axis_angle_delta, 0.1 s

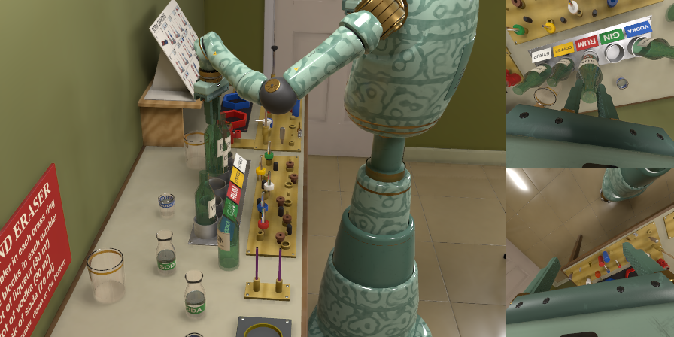R 257 -418 353, -1 0 -100, -1 100 0, 110. L 460 302 267, -1 -1 -100, 12 99 -1, 25. Base. Camera -300 1708 1011, 36 -79 -50, -91 -41 1

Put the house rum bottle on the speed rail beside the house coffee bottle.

right position: -0.1 0.1 0.0
left position: 0.0 0.2 -1.7; rotation: 0.41 -0.20 -0.89 1.0; gripper: 0.0
base: 0.0 0.0 0.0
